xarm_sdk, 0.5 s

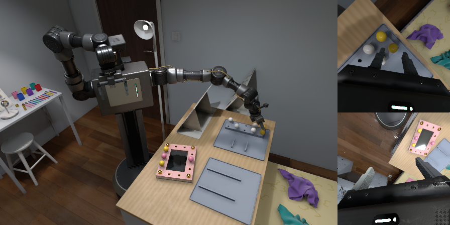R 383 -50 552, 0 0 -100, 0 100 0, 110. L 407 868 113, 9 46 -89, 98 -18 0, 45. Base. Camera 1365 -7 1100, -79 18 -59, 27 96 -6
right.set_servo_cartesian([383.4, -50.1, 552.2, -180.0, 0.0, -180.0])
right.set_gripper_position(850)
left.set_servo_cartesian([406.8, 867.6, 112.9, 179.8, -27.6, 79.7])
left.set_gripper_position(351)
base.move(0.0, 0.0, 0.0)

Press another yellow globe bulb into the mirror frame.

right.set_servo_cartesian([383.5, -50.6, 552.1, -180.0, 0.0, -180.0])
left.set_servo_cartesian([412.0, 889.8, 113.1, 180.3, -28.6, 77.4])
